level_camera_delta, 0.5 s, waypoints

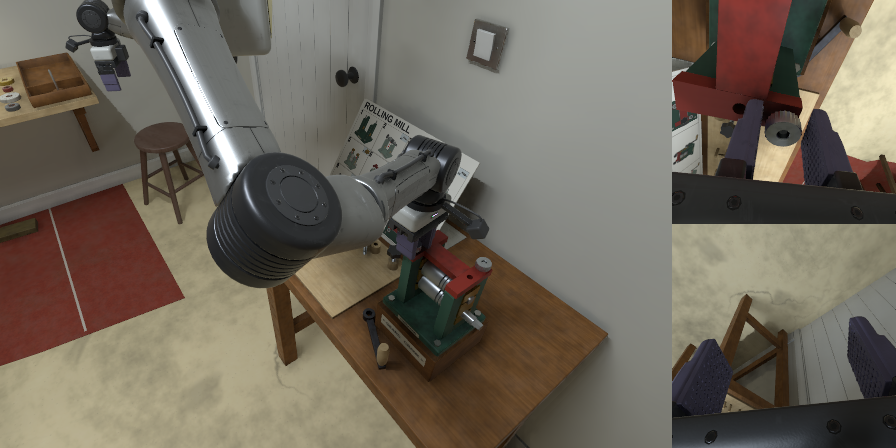R -644 479 1161, 0 100 0, -11 0 99, 94. L 145 517 516, -1 100 0, -76 -1 -65, 34. Base. Camera 767, 0 67 74, 100 0 0

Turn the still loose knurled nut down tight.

R500500500 L500500500501377500500 B500500500
